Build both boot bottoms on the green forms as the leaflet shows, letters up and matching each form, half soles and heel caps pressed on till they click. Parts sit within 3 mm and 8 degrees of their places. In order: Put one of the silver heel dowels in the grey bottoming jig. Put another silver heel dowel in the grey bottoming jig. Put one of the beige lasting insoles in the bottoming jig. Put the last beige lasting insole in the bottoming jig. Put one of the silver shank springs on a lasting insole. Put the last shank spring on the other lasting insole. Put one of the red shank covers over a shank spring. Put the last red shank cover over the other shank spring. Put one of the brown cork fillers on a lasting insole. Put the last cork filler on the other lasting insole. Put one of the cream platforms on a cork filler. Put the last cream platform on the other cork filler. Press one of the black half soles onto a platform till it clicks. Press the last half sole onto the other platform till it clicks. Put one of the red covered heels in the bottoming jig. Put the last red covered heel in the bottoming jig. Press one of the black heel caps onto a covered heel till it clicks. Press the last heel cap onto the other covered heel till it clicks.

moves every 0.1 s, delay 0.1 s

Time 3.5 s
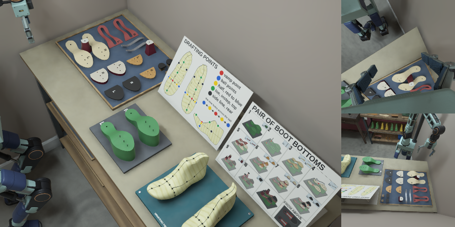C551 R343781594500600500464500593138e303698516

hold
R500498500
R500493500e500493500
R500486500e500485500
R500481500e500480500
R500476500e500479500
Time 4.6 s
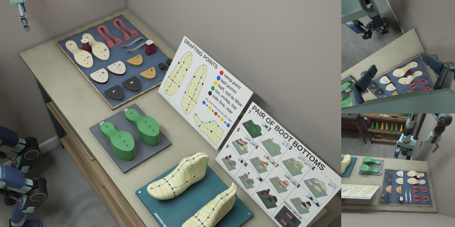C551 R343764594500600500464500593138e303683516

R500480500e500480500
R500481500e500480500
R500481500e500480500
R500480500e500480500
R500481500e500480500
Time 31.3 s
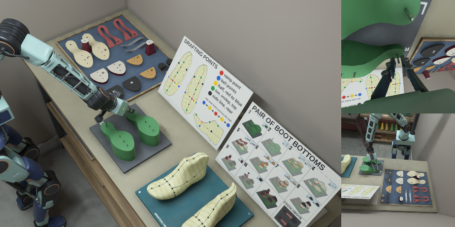C551 R460815508531581550416499554020e380692477

R497476504499499500500e489484514
R493473509498497500500
R486472521497494500500
R479475530495492499500
R474480538494490499500
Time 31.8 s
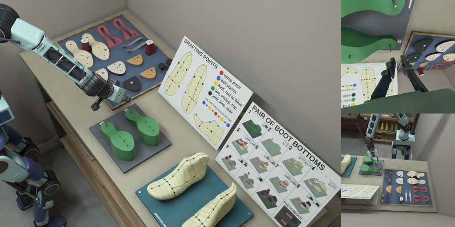C551 R455801514529583549413502549020e373684483

R471485542494489500500
R470489544494488500500
R470491543494488500539
R469493543494488500500
R469494544494487500500
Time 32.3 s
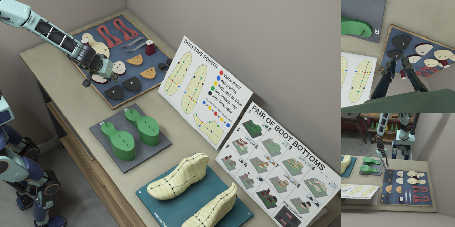C551 R439794537521588544405508529024e362674496

R469496544495487501500
R470497544496488501500
R469499544496487501500
R469500544495487500500
R469501544496487500500
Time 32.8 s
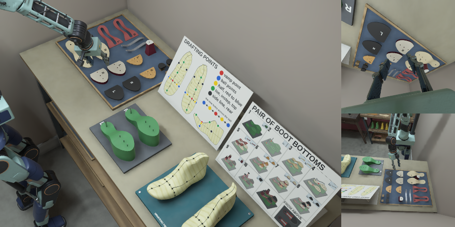C551 R423793560510592539401509505059e355670506

R469502544496487501500
R470503543497487501500
R470504544497487501500
R469505544497487501500
R469507544497487502500
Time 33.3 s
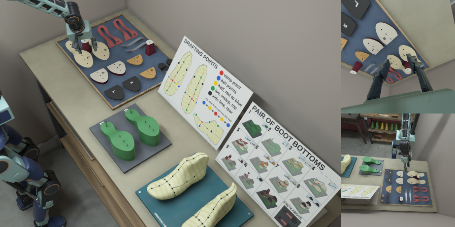C551 R406794584501594533402508480059e353671517

R470508543498487502500
R470509543498487501500e503510527
R470511543499487501500e503512529
R470514543499488502500
R472517540499488502500
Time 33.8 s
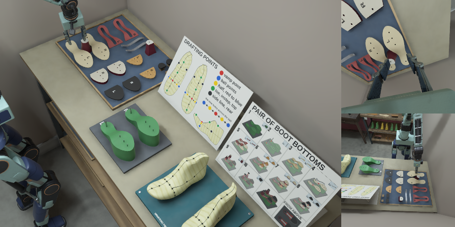C551 R389799608491596528410504457059e355677531

R474519538500489501500
R477521532500491501500
R482522525500492501500
R488522518500494501500
R492520512501497501500
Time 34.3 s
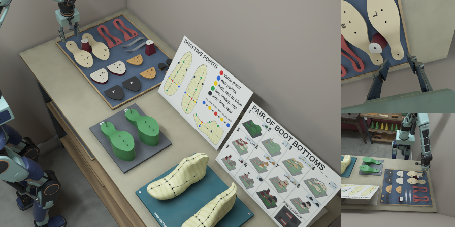C551 R377811625483596523419500441059e358687546

R496516506
R498511501
R500506500
R500502500
hold
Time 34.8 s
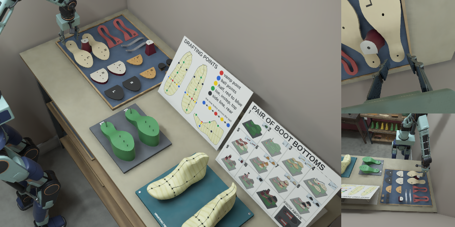C551 R375817627482595524420500440059e361692550

hold
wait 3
R500504500500499500500
R499509501
R500512501
R500511500
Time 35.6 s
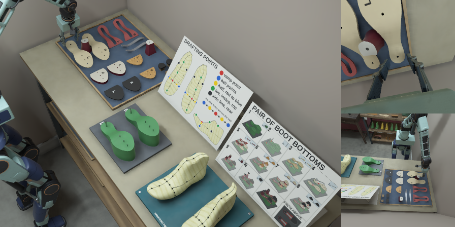C551 R375820627482595524421500439059e361693550

R500510500
R500510500
R500508500
R500506500
hold
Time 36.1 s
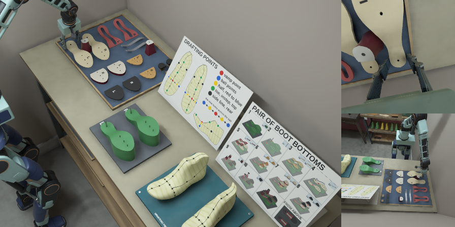C551 R375824628482595524421500439059e363696552

hold
R500500500500500500481
hold
hold
hold
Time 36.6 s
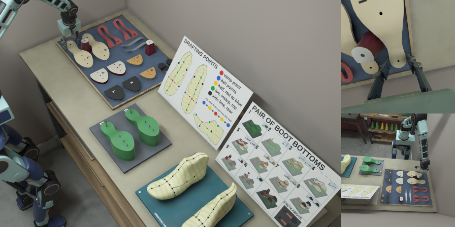C551 R375825628482595524421500439053e363697552

hold
hold
hold
hold
R500492500
R500483499
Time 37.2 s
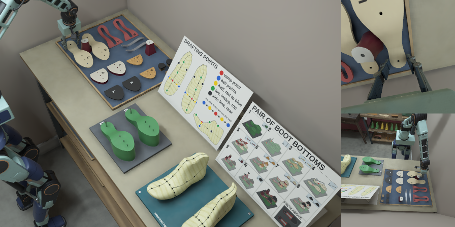C551 R375825628482595524421500439053e363697552

R502474494
R505469489499500500500
R510466479498500499500
R514466469498500499500
R517469462498500499500
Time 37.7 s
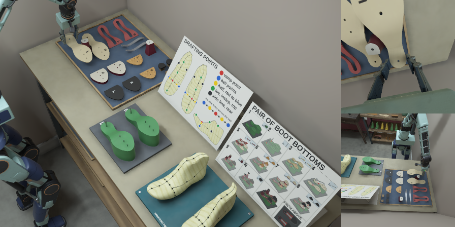C551 R377811623483596523420501439053e360688545

R519473457497500499500
R520478454497500499500e489482475
R521482453497500498500e490484476
R521485452496499498500e492486477
R522487451496500498500
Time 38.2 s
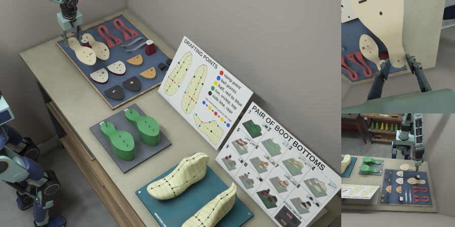C551 R388797599486597520420501440053e355676529

R523488450497500499500
R522490450497500499500
R523492450496500498500
R522494450496500498500
R522495450497500498500
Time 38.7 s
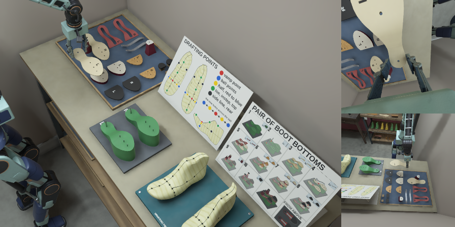C551 R400791572489598515420500439053e352671518

R523496449497500498500
R523498449496500498500
R523499450496500498500
R522500451497500498500
R522501450497500497500
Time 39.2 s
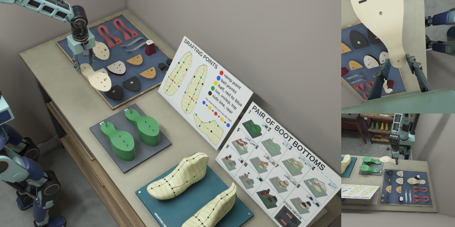C551 R412789545492599510420500439053e352669510

R522503450497500497500
R523505450497500498500
R523507450497500498500
R522510449497500498500
R522512451497500497500
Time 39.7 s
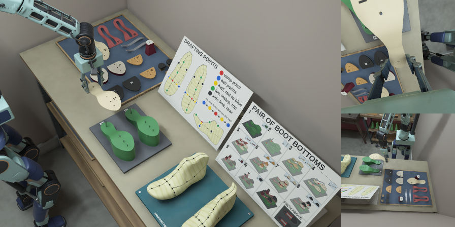C551 R425791518496600505421500439053e356671503

R521515454497500497500
R518517460497500498500
R514520467497500498500
R511521477
R507520485
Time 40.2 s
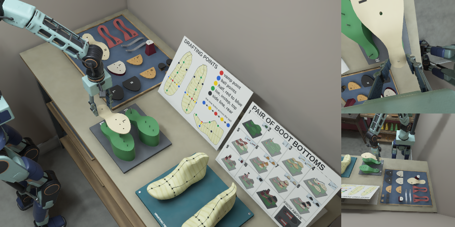C551 R435800495499600501421500439053e366676497

R504515492
R501511496
R500506499
hold
hold
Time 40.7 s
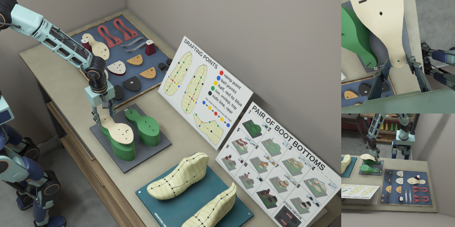C551 R437808490500600500421500439053e371680495

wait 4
R500502501
R499505501
R499506501
R500506500
R500506500
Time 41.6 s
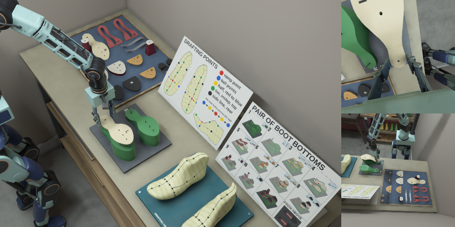C551 R437809491500600500421500439053e371680495

R500506500
R500507500
R500509500
R500510500
R500509500e505505504
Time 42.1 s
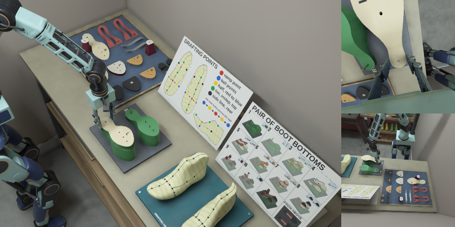C551 R437813491500600500421500439053e373682495

R500507500
R500505500
R500505500
R500505500
R500506500
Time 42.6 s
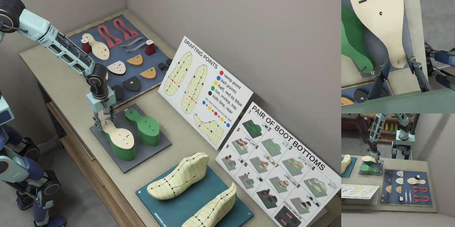C551 R437817491500600500421500439053e375684496

R500506500
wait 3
R500500500
hold
hold
R500500500500501500510
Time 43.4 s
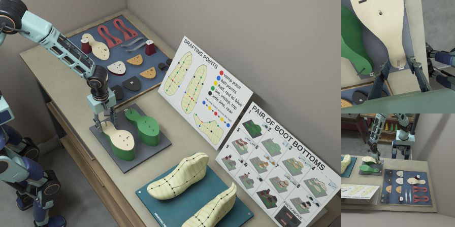C551 R437819491500600500421500439053e376685496

hold
hold
hold
hold
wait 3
R500492501
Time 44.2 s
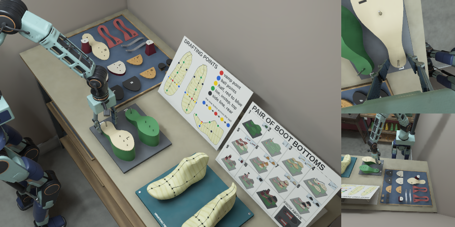C551 R437819491500600500420500440063e376685496

R499484503
R497477510
R495474519501499501500
R492474531501499502500
R489476541502500502500
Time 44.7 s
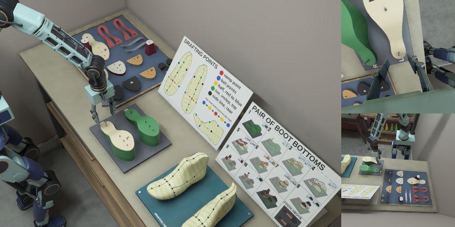C551 R435809496499600501421500439063e371680497

R487480548502500502500
R486484550502500502500
R485487552503500502500
R485490552503500503513
R486492553503500503500
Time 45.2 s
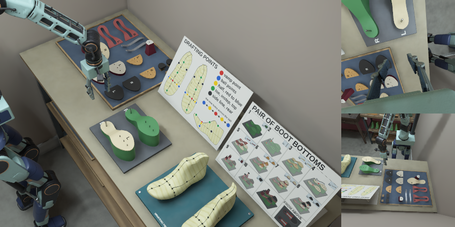C551 R428799523496600505421500439063e363675505

R486493554503500502500
R485494554503500502500
R485496553503500502491
R486498554503500502500
R486498553503500502500
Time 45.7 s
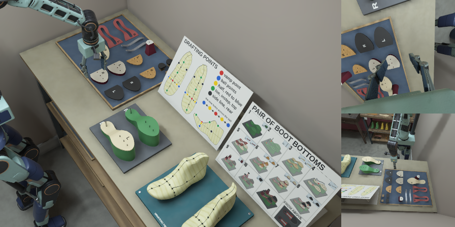C551 R420796552493599509420500439071e361675514

R485499553503500502500
R485500554503500502500
R486501554503500502500e502508522
R486502553503500502500e502509523
R485504553503500502500
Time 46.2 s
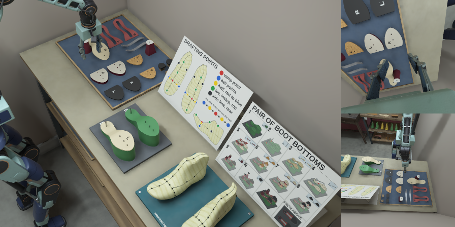C551 R411796581489598513420499439067e362678524

R486505553503500501500
R486506553504500501500
R485507554504500502500
R486509554503500502500
R486512553503500501500
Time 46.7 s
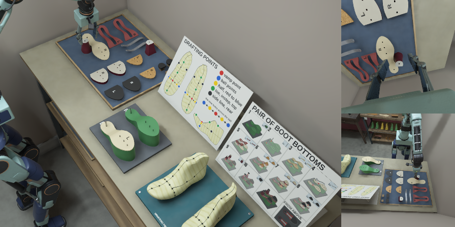C551 R403799610485597518420499439067e364686538

R486514551503500501500
R487516548503500501500
R489519541503500501500
R491521534503500501500
R494521525
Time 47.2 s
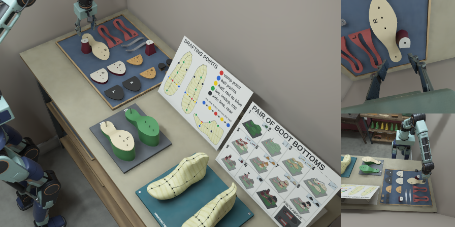C551 R396808636482596522421499439067e366700553

R496520517502500500500
R498516509
R500512503
R501506500
hold
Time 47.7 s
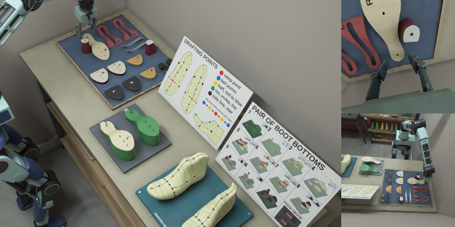C551 R395817642482596523421500439067e368709559

R500500500
hold
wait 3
R500504500
R501509500
R501512501
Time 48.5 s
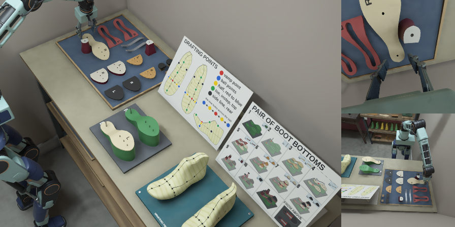C551 R394818642482596524421500439067e368709559

R501511501
R500511500
R500511499
R500509500
R500505500
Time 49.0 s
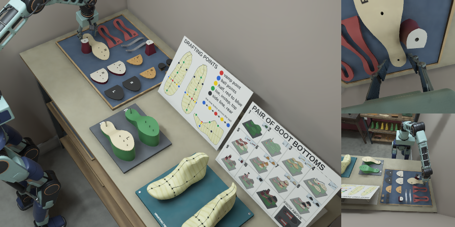C551 R395824642482596524421500439067e369713560

R500502500
hold
hold
R500500500500500500473
hold
hold
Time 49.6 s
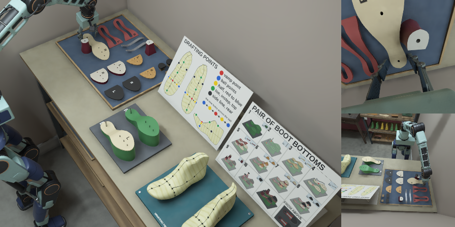C551 R395825642482595524421500439061e369713560

hold
hold
hold
hold
hold
R500493500
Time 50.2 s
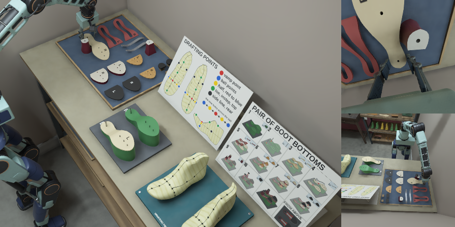C551 R395825642482596524421500439053e369713560

R500484499
R501475497
R503470493e493481493
R508465485499500500500
R511462476498500499500
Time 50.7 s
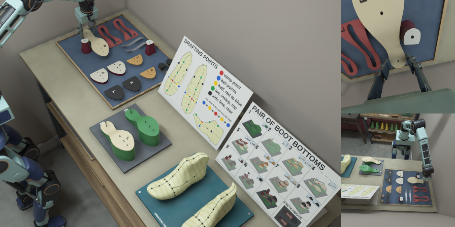C551 R396816641482595524421501439052e368707558

R515465468498500499500
R518469463497500499500
R520473460497500499500
R521476457497500499500
R522480455497500499500
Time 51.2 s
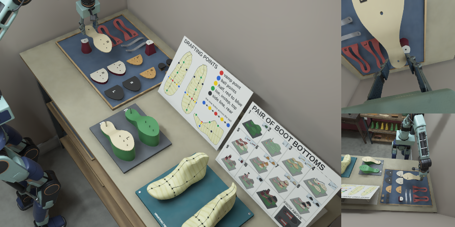C551 R404798624485597521420501439052e366693546

R523484454497499499500
R523486454497499498500
R523488453496500498500
R523489453496500498500
R524491454497500498500
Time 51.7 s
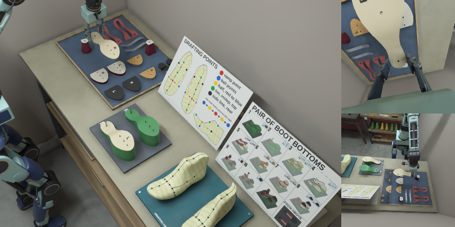C551 R416789599488598516421500439052e366685533

R524493453497500498500
R524494452497500498500
R523496453497500498500
R523498453497500498500
R524499452497500498500
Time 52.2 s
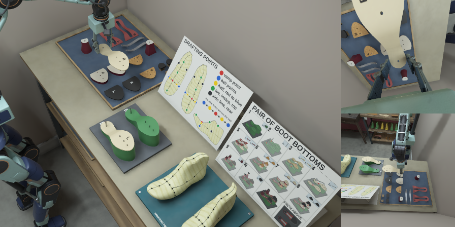C551 R430785573491599512421500439052e367681522

R524500452497500498500
R524502452497500498500e506502490
R524504452497500498500
R523506454497500498500
R523507453497500498500
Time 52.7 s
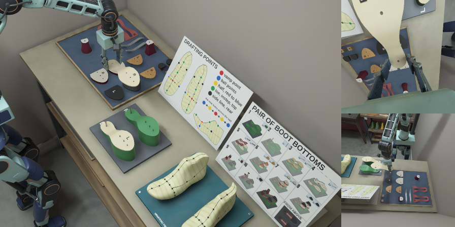C551 R443786547494600507421500439053e370681515

R524510453497500498500
R523514454497500498500
R522517456497500497500
R520520459497501498500
R518522466498501498500
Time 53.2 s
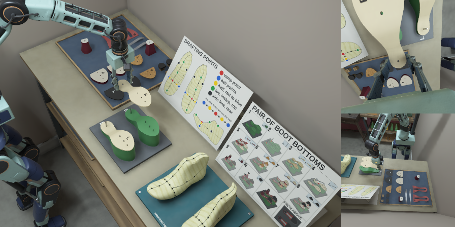C551 R455792523497600502421499439053e377686508

R514524474498500498500
R509523482
R505521489
R503516495
R501511498
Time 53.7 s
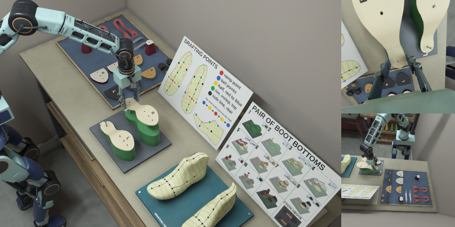C551 R462804510499600500421499439053e384693504

R500505500
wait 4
R500500500
hold
hold
R500503500
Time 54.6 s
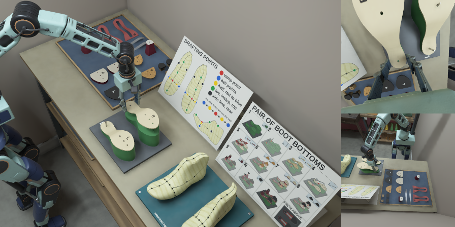C551 R462807509500600500421499439053e385695503

R499507500
R499508499
R500506499
R500505500
R500506501
